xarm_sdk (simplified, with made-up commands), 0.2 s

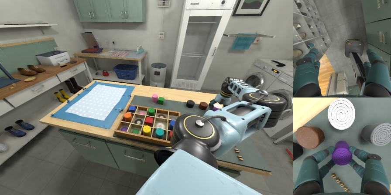R -56 -759 77, 0 0 -100, -98 18 0, 31, tips 19 -24 130, 19 23 130, -19 24 131, -19 -24 131. L 382 284 340, 0 0 -100, 0 -100 0, 112, tips 19 66 131, 19 -66 131, -19 -66 131, -19 66 131. Base. Head -57 38. Camera 97 -74 584, 42 -66 -62, -84 -54 0
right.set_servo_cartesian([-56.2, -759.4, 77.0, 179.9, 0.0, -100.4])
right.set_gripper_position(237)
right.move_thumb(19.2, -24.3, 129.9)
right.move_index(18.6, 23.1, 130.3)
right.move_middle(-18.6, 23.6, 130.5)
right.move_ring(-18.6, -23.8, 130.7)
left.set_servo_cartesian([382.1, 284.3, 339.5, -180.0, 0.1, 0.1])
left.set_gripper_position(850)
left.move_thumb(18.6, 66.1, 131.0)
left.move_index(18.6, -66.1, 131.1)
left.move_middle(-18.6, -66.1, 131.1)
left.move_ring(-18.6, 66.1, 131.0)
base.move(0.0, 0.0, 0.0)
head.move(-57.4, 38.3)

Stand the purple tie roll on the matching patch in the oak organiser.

right.set_servo_cartesian([-55.5, -758.4, 113.4, 179.9, 0.0, -100.4])
right.set_gripper_position(125)
right.move_thumb(18.1, -17.3, 128.0)
right.move_index(18.6, 9.6, 126.2)
right.move_middle(-18.6, 9.0, 126.0)
right.move_ring(-18.6, -8.3, 125.7)
left.set_servo_cartesian([382.1, 284.5, 339.5, -180.0, 0.1, 0.1])
head.move(-57.3, 38.3)
